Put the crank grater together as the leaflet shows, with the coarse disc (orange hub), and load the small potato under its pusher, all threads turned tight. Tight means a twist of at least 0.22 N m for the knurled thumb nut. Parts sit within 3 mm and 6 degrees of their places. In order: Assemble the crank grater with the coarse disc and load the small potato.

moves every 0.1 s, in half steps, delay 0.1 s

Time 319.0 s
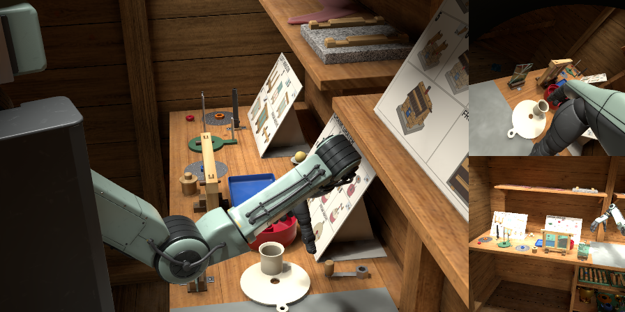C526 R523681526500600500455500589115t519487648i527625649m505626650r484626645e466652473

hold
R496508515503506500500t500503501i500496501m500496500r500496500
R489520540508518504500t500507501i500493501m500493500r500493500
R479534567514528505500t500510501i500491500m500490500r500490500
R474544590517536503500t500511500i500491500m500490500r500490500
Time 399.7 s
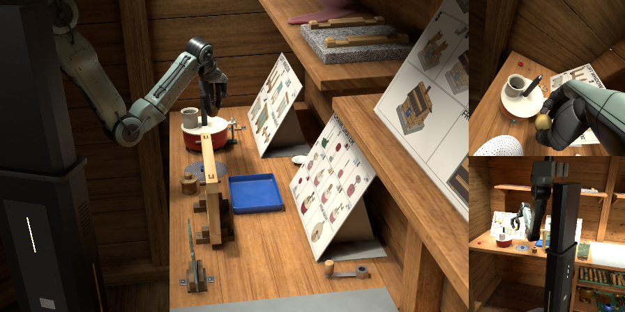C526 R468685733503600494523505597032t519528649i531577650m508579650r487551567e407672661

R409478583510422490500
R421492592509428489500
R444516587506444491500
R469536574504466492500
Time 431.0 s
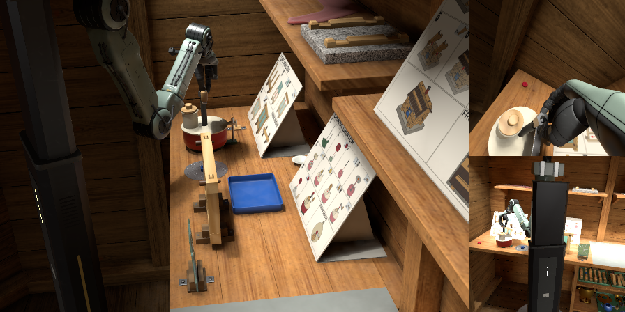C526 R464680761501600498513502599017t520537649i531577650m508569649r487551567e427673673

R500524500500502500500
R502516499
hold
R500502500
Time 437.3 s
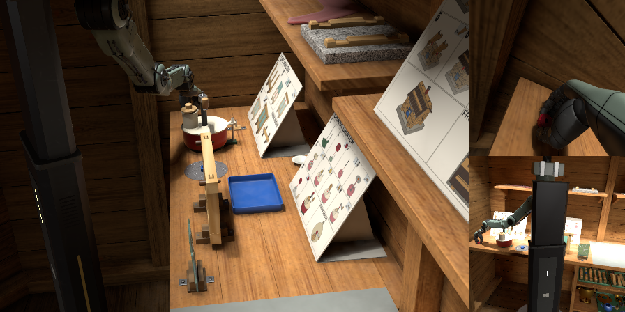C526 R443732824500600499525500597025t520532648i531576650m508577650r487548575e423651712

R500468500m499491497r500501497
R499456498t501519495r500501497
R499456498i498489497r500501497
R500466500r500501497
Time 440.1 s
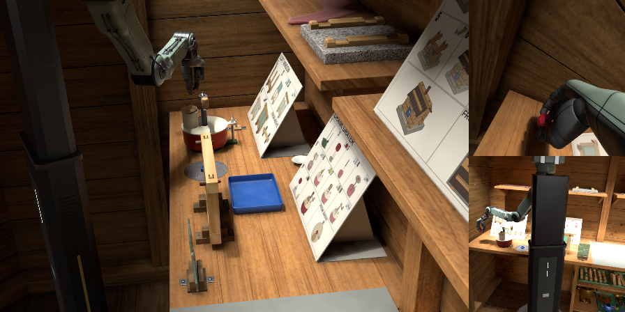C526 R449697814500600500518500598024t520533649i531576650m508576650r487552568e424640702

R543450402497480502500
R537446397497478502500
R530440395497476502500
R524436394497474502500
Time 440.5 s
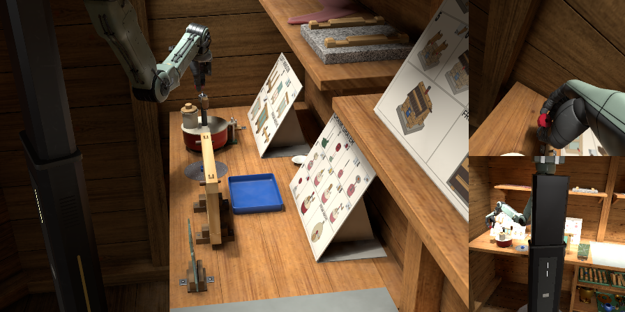C526 R458685792499600500502500600024t520533649i531576650m508576650r487552568e428648687

R520438392496472501500
R514446393497472500500
R508460398500472500500
R505490428500478500500
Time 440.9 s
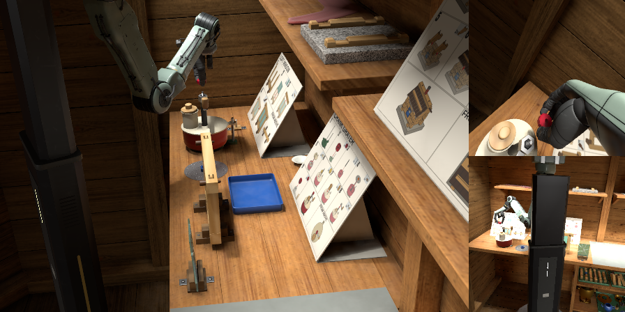C526 R461673768500600501481499598024t520533649i531576650m508576650r487552568e429653676

R503522466
R500532490496496501500
R500528500
R501522502
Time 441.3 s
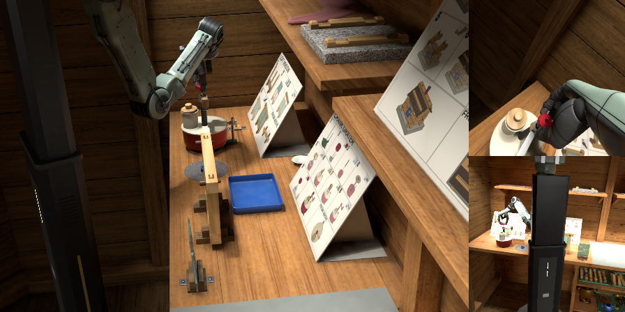C526 R461676761500600500473500596024t520533649i531576650m508576650r487552568e428655670

R500520500
R500512497
hold
hold
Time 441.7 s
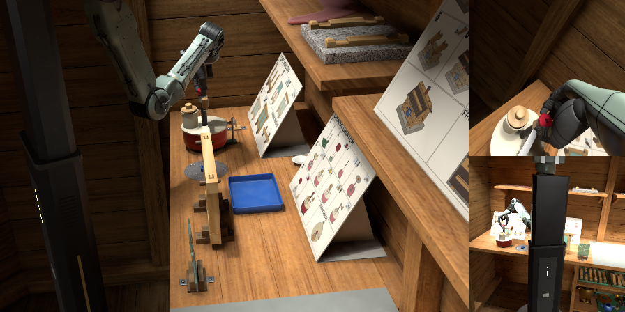C526 R462680761500600500473500596024t520533649i531576650m508577650r487552568e428655669

hold
hold
R500500500500520500500t501519495
R500500500500540500500
R499500498500556500500
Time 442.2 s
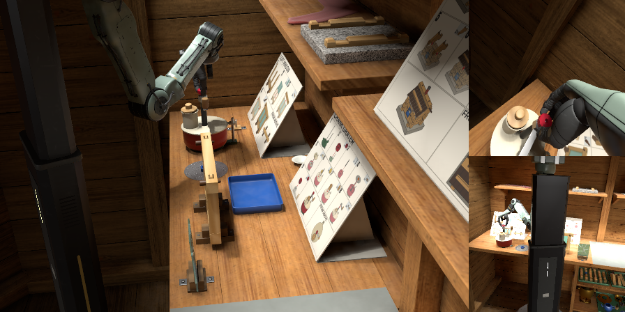C526 R462680761500600500480500598024t519533649i531576650m508577650r487552568e427656668

R499500498500566500500
R500500500500568500500
R500500500500568500500
R499500498499568498500
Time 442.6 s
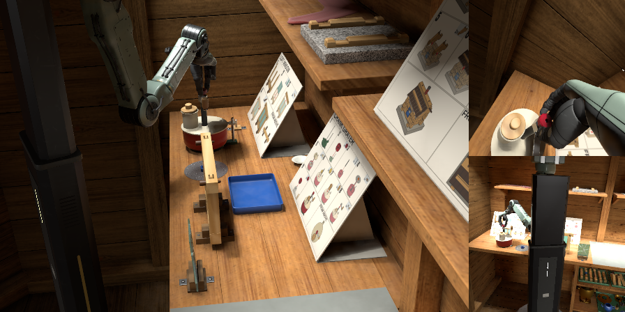C526 R462680761499600500533500595024t519533648i531576650m508577650r487552568e419658662

R499500498499568498500
R499500498500570500500
R499500498500570500500
R499500498499570498500
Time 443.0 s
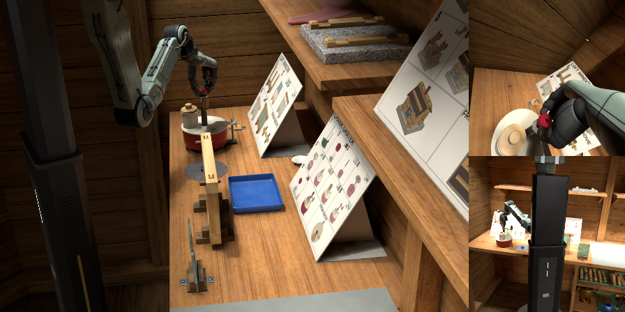C526 R462680761499600501576500565024t519533648i531576650m508577650r487552568e416658665

R499500498497570500500
R500500500497564500500
R500500500497554500500
R499498498498534501500
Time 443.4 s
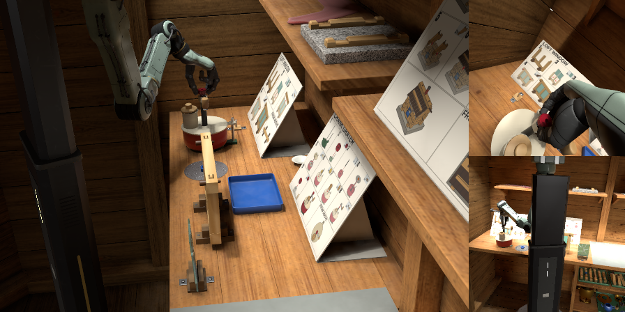C526 R462680761500600501598500519024t519533649i531576650m508577650r487552568e415655674

hold
hold
hold
hold
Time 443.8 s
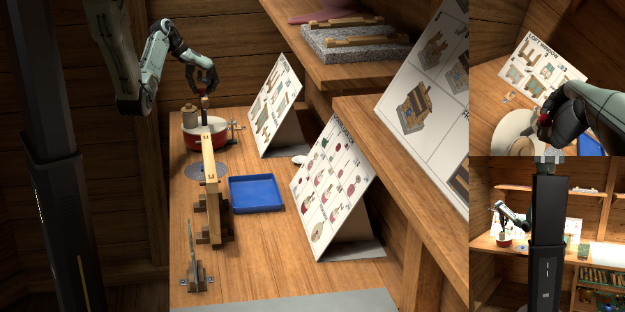C526 R462680761500600500600500509024t519533649i531576650m508577650r487552568e415655676

R499500498500500500500t502511498i499493498m500494498
Rt500502500i500499500m500499500
Rt500499500i500501500m500501500
hold
Rt500499500i500501500m500501500
hold
Rt500496500i499504500m500504500
Rt500494499i499510499m500509499r500498505
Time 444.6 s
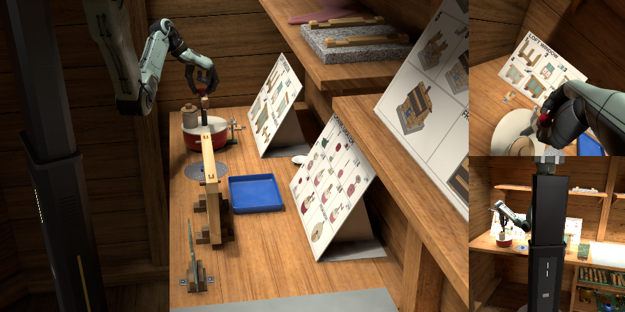C526 R462680761500600500600500509029t519531649i532578651m508579650r487552568e415655676

Rt500491500i499514499m500511499r500499506
Ri500510500r500499506
Ri500504500r500499506
Rt501499500r500498505
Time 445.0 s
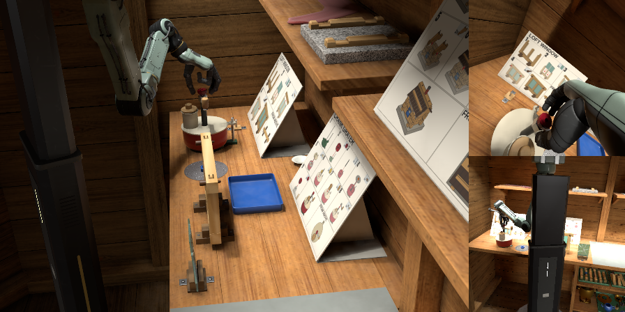C526 R462680761500600500600500509050t519522649i531592650m508590650r487551574e415655676

R500498500i500499500r500498504
hold
R500492500r500500501
R500474500r500500501
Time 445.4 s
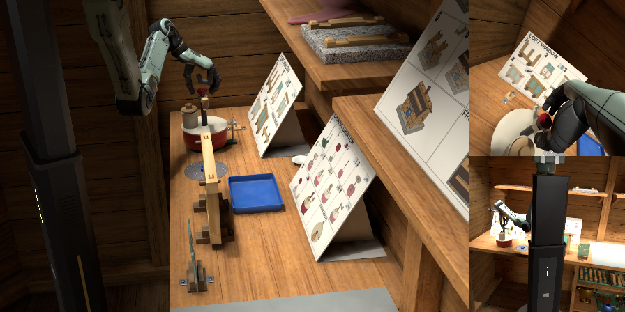C526 R462679761500600500600500509050t520522649i531591650m508591650r487548579e415655676

R485462511501500494500
R451466531502500479500
R427474545504500468500
R430482543502500469500
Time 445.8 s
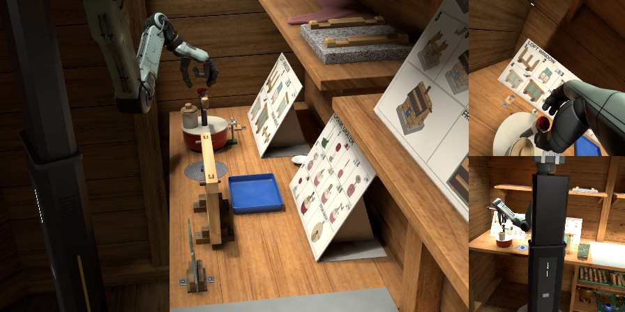C526 R457673764507600501599493509050t520522649i531591650m508591650r487548580e413654679

R451490531501500477500
R478496514
R497498502
hold
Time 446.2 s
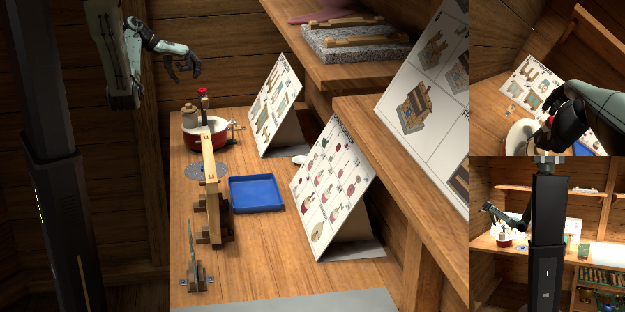C526 R447670771524597502597476509050t520522649i531591650m508591650r487548580e407653682

hold
Rt501500500i500502500
Rt519509501i503519500m501509503r500499503
Rt550534491i506543493m501540503r499501525
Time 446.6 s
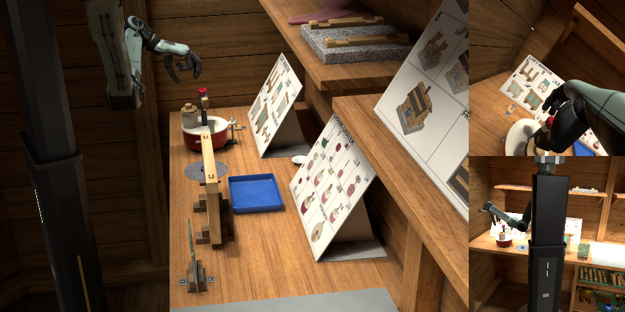C526 R447670771524597502597476509051t521522649i531592650m508591650r487548580e407653682

Rt561559472i511570471m500569490r494539560
Rt542571456i510561464m499578469r487601549
R500500500t515553462r486621506
Rt501524482i502513485m499526477r491584475
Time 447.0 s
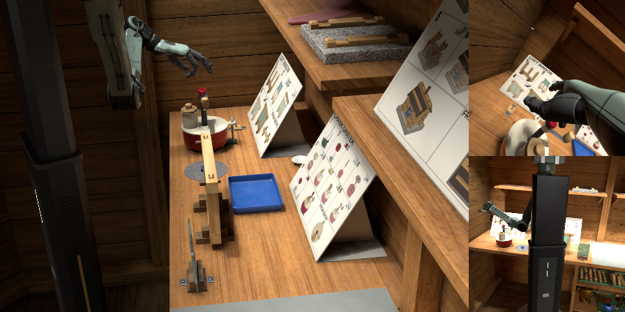C526 R447670771524597502597476509066t586577624i541662626m508661641r481589643e407653682

Rt496508495m499509489
Rr499510487
R497506502500500497500t498503498i500501499
R490528510501500492500m500501499
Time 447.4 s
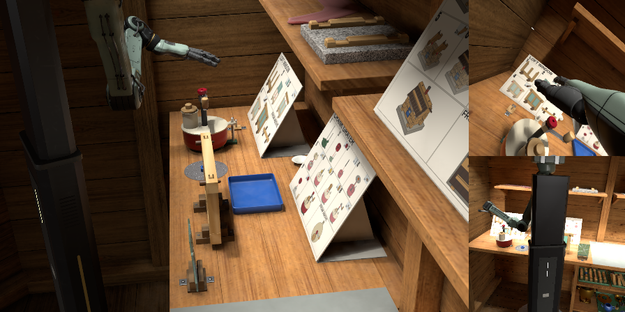C526 R447670771524597502597476509059t585603605i543674612m507687618r472673617e407653682

R478550518501500484500
R466570522500500480500
R459584522502500479500
R457590516503500480500
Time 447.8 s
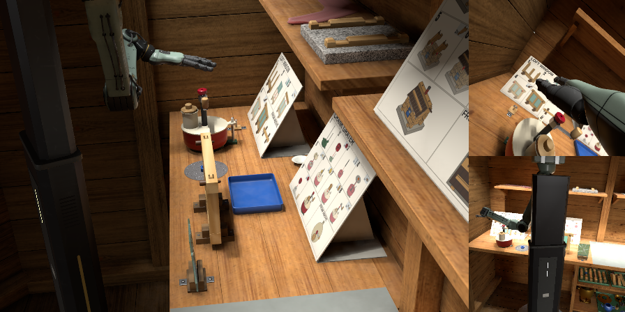C526 R442683775536593502593464509058t584605603i543675611m507688616r471674616e403653683

R461586508503498483500
R468576501503498488500
R481558491503498493500
R508530480
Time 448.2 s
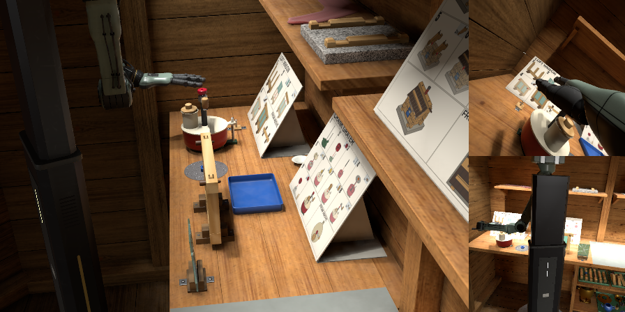C526 R435699777547588504588453508058t584605603i543675611m507688617r471674616e399652684

R537510476500500500500
R570504484
R594504494r494504493
R604504497r493505492
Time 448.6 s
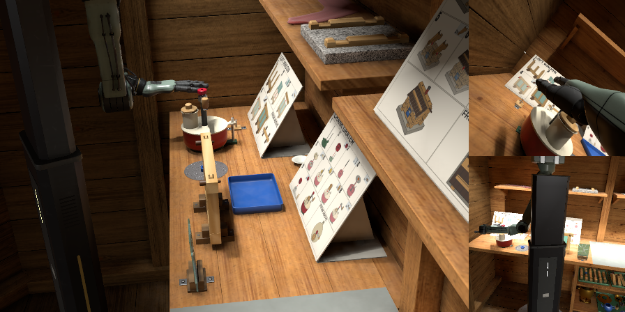C526 R442703774549587504587451510058t584605603i543675611m507688617r479674617e402653680

R604506497r491506491
R604506494r490505490
R589504497r490504492
R544502513r491502494
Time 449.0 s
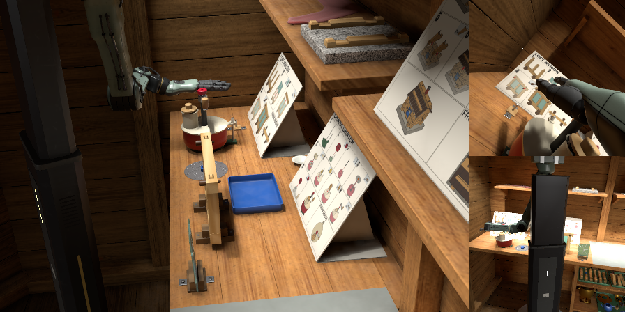C526 R465704776549587501587451511058t584605603i543675611m507688617r471678610e410652684

R491502521r497501498
R420498516r502500500
R365492501r504500501
R343490485r503500500
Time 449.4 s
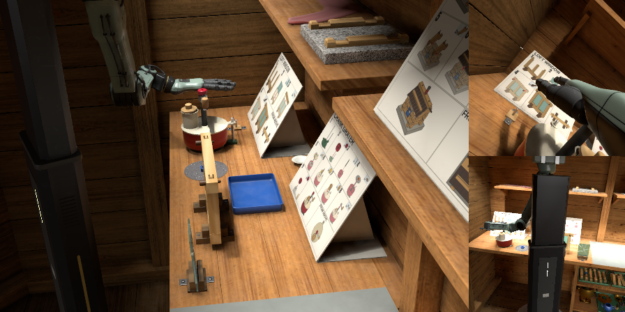C526 R457704779548588504587452508058t584605603i543675611m507688617r469676612e405651686

R365492477
R443498469
R525502472
R574506486
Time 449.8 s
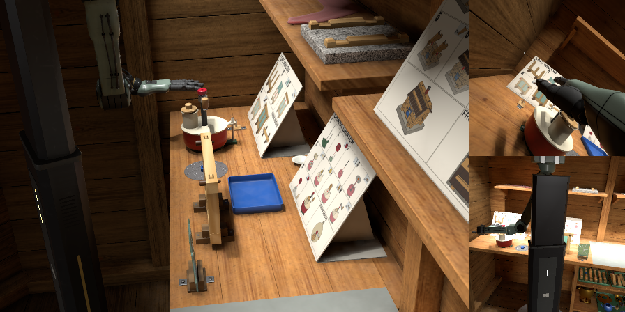C526 R435703775549587505587451509058t584605603i543675611m507688617r473677611e399652683

R597508494r495500500
R604506497r490499500
R604506497r489498502
R601508496r492497503
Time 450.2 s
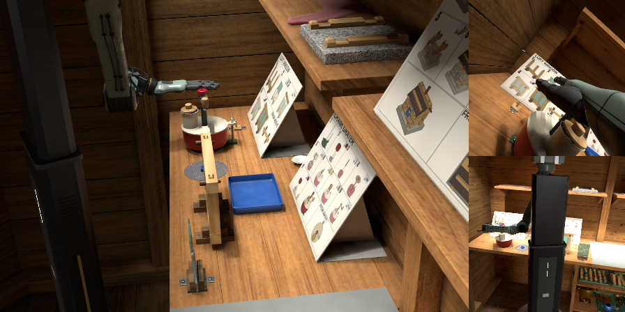C526 R455703775549587503586451511058t584605603i543675611m507688617r475679609e407653681

R588512503r493497504
R548510519
R513510525r499499501
R500504517r503501500
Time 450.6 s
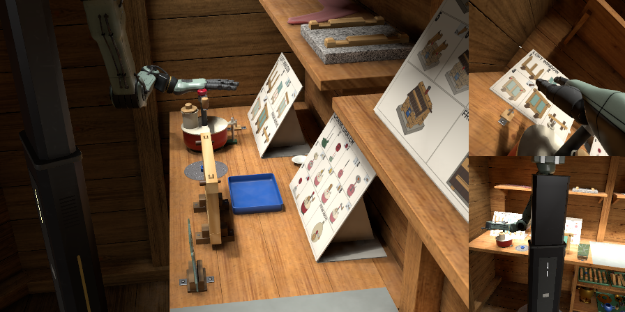C526 R468704777549587502587451509058t584605603i543675611m507688617r467676612e410652685

Rr504501499
R500498500
Rr501501499
R483498500
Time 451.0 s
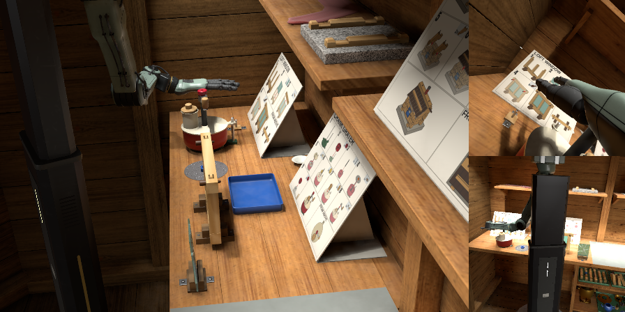C526 R468705780548588504587452508058t584605603i543675611m507688617r471677612e410651686

R422496497
R365494494
R343492485
R366492475
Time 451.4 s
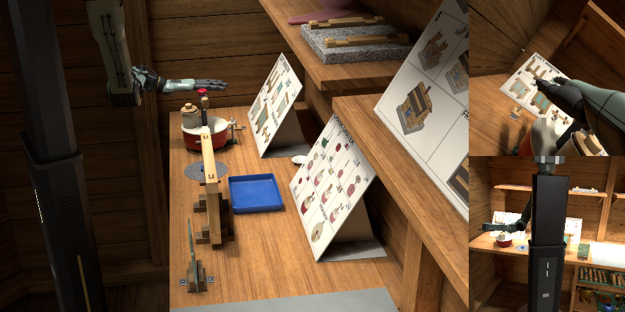C526 R452704779548588505587452508058t584605603i543675611m507688617r471677611e405651685

R445498471
R523504474
R571506486
R595506495r495500500
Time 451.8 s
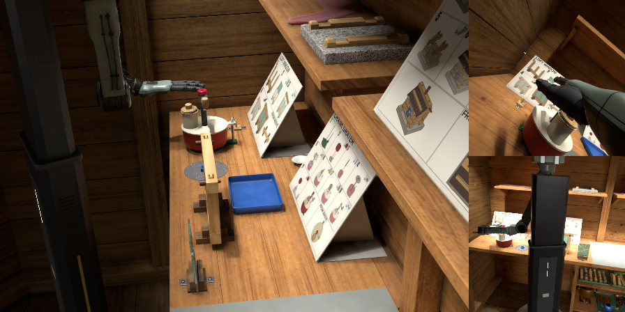C526 R439703774549587505586451510058t584605603i543675611m507688617r479678611e402653680

R602506498r493499500
R603506495r492499501
R603508495r491499501
R590510499r490500498
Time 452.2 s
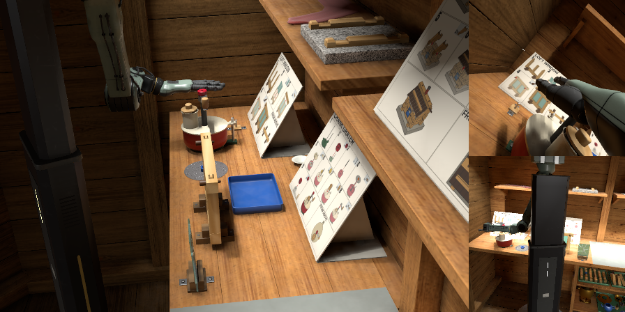C526 R457704775549587503586451511058t584605603i543675611m507688617r478677612e407653681

R546508516r491499499
R492508526r497500499
R418500517r502502497
R364492499r504504496
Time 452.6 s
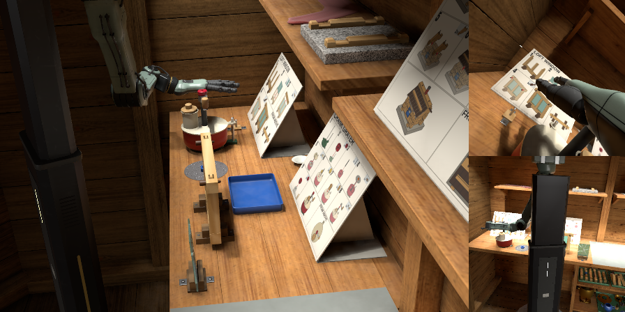C526 R465705779548588503587452509058t584605603i543675611m507688617r467674616e408651686

R345492483r503504496
R369492476
R445498471
R523504474
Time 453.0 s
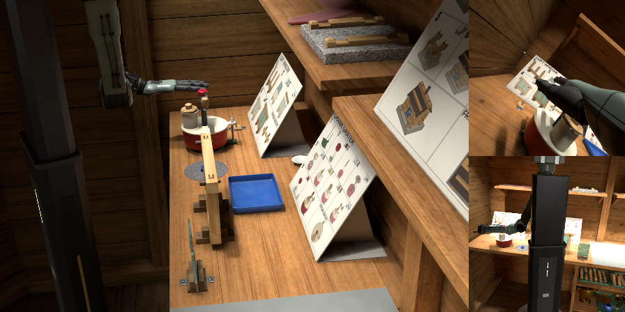C526 R435703776549587505587451508058t584605603i543675611m507688617r472677612e399652683

R572506487
R595506495r495500500
R604504497r490499500
R605506496r488499500
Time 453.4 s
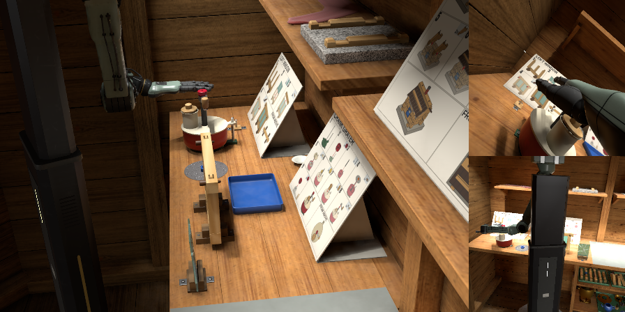C526 R447704775549587504587451511058t584605603i543675611m507688617r479678611e403653681

R604508494r488499500
R590508499r491498501
R549510517
R514504527r500499501
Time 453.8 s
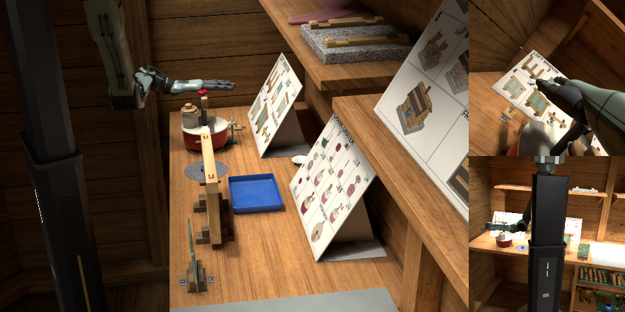C526 R466704776549587502586451510058t584605603i543675611m507688617r467677611e409652683

R502474520r504501500
R498448504505498504500r505501500
R497446485503492510500
R495452476499486516500
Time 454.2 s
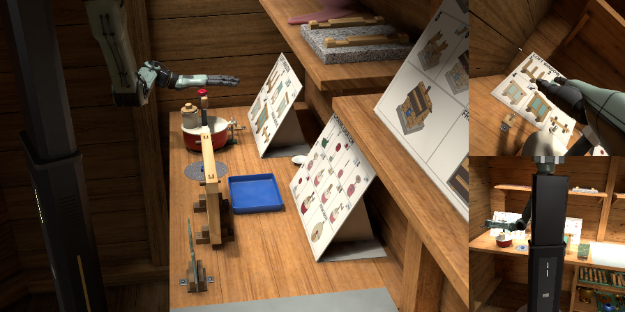C526 R468698779546589505588454509058t584605603i543675611m507688617r470677611e410653682

R495454472497482520500
R495452469495480524500
R496448464494478526500
R494440460491476529500
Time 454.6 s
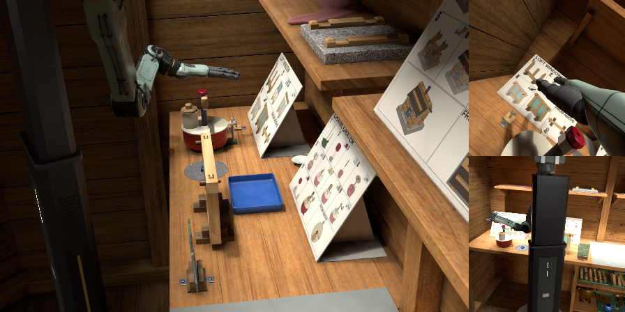C526 R466689774532594508592467522058t584605603i543675611m507688617r471677612e411656674

R490432455489472533500
R490432455486472532500
R493446466487478527500
R495464479490486517500
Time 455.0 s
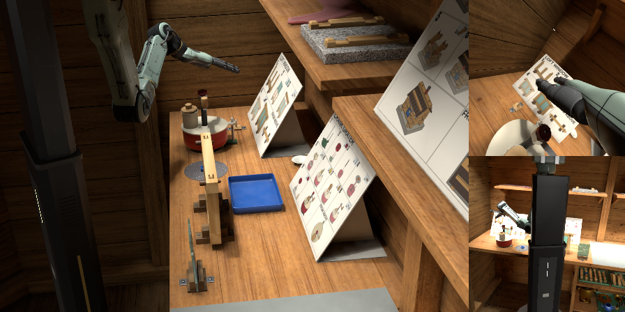C526 R463675764508600504590491543058t584605603i543675611m507688617r471677612e414657669

R497482492493494507500
hold
hold
hold
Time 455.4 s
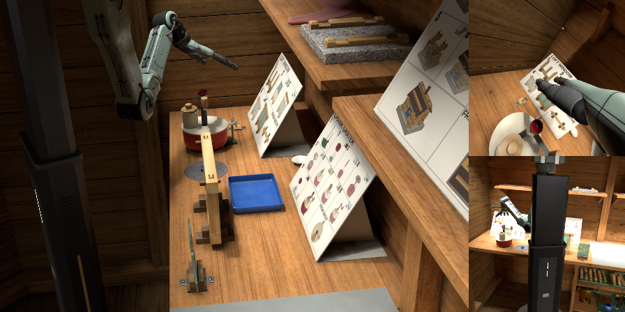C526 R461670761500600500587500549058t584605603i543675611m507688617r471677612e416656671

Rt501499501i500499501
Rt506484511i497492511m500495506r500496505
Rt500447533i494481520m501484517r504460529
Rt468412544i490464530m501459528r511402523
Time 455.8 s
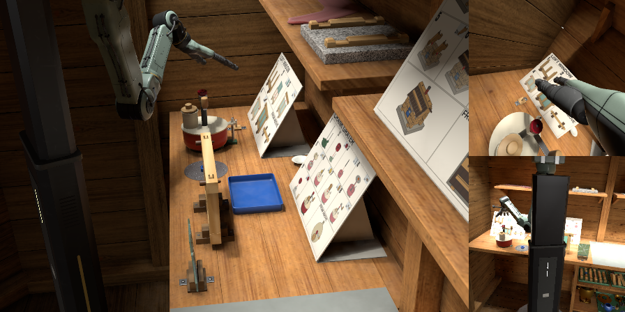C526 R462670761500600500587500549060t586601606i543673614m507687618r471676613e416656671

Rt439406533i491464525m501451524r514382475
Rt439435512m500459514r511420439
Rt467466498i498487505m500478504r504471451
Rt488486497m500491502
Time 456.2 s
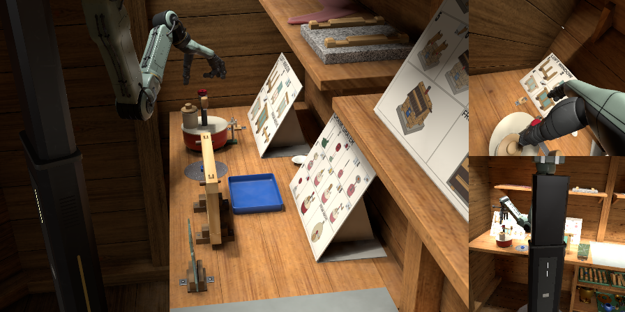C526 R461670761500600500587500549114t536501651i532632647m508635648r486551603e416656671

Rt493494498r500500493
hold
Rt496502501i500499501m500499500
R502502499501496502500t499508501i500492501m500496500
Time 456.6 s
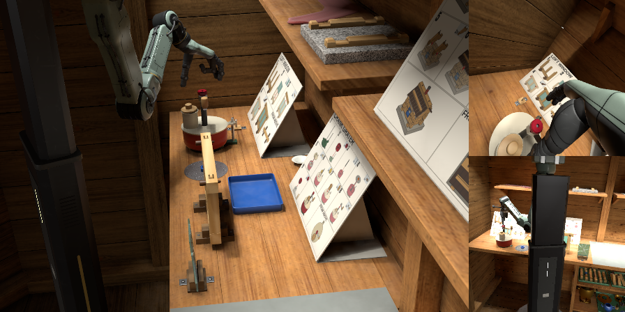C526 R461670761500600500587500549115t520487647i531625649m508626650r486549581e416656671

R502504499501492502500t500512501i500488501m500492500
R500508500500484500500t500511501i500488500m500490500
R500512500500474500500t500508501i500490500m500489500
R499516498500466500500t500506500i500490500m500490500
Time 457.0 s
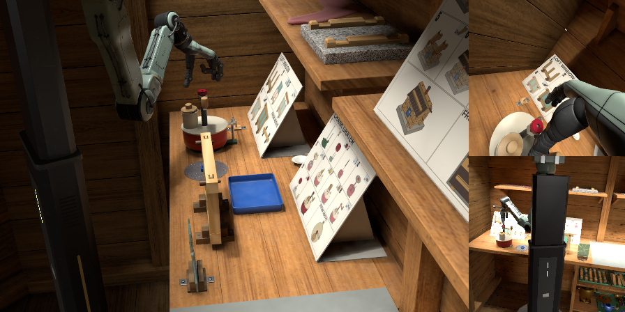C526 R462671761500600500582500557097t519499649i531612650m508617650r486549580e417657668

R499518498502460499500i500490500m500490500
R500518500502456499500t500501498i500490500m500489500
R500520500500452500500t500504499i500489500m500489500
R500520500501452502500t500508500i500489500m500489500
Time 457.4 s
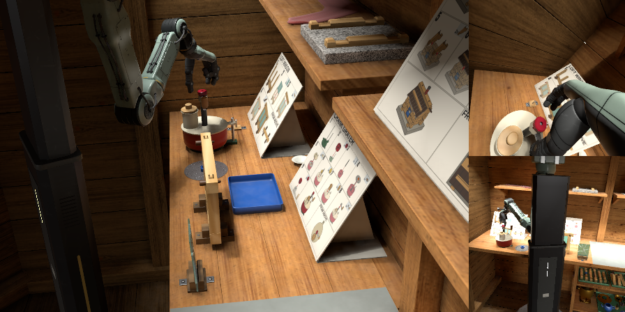C526 R461675761500600500560500580078t520504649i531599650m508603650r486549580e417658664

R500520500501456502500t500510500i500489500m500489500
R500518500500460500500t500511500i500495500m500489500
R499516498500464500500t500511500i500495500m500495500
R499512498501474502500t500511500m500495500
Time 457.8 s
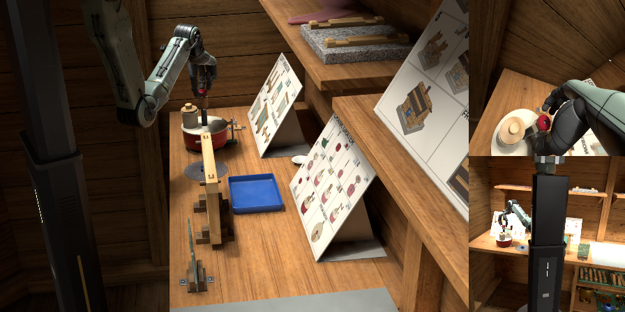C526 R461679761500600500533500594056t520514649i531587650m508590650r486549580e419658663

R500508500501482502500t500501500i500499500m500499500
R500504500500490500500t500503499i499496499m500495499r500500499
Rt500501500i500499500m500498500r500499500
R500500500t500505500
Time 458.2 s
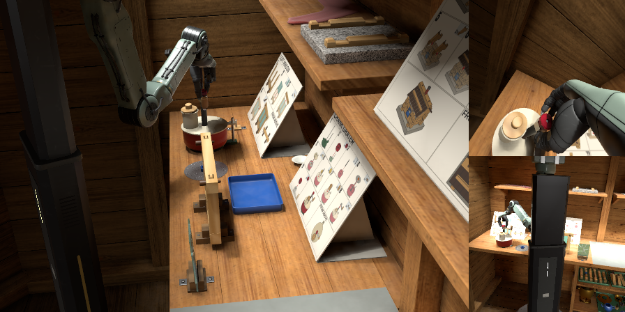C526 R461681761500600500518500598043t520522648i531584650m508585650r486549579e420658663

Rt500504500r500500501
Rt500504500i500498500m500498500r500501500
Rt500501500
R501500502t500503500i500495500m500495500
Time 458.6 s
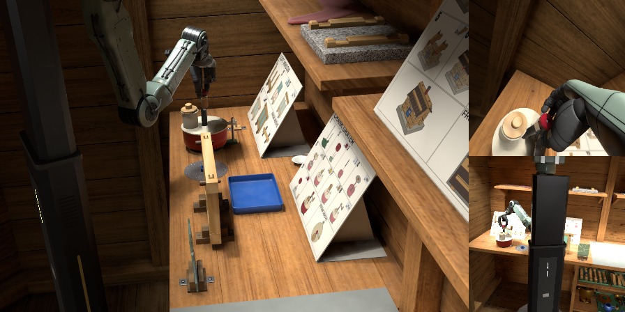C526 R461681761500600500518500598038t520527648i531583650m508584650r486549580e420658663

R501500502500502500500t500504500i500495500m500495500
Ri500495500m500495500
R500500500502504499500t500504500i500495500m500495500
Rt499504500i500495500m500499500
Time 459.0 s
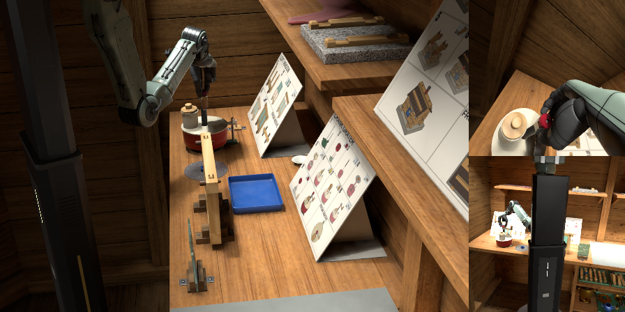C526 R461681761500600500519500598029t520530649i531577650m508579650r486549580e420658663

R499500498500510500500t499499500i500495500
R500500500498520501500t500507499i499497499m500495498r500500499
R500502500498538501500t502515496i498493497m500490496r500500496
R502502499500556500500t502518495i498493497m500490496
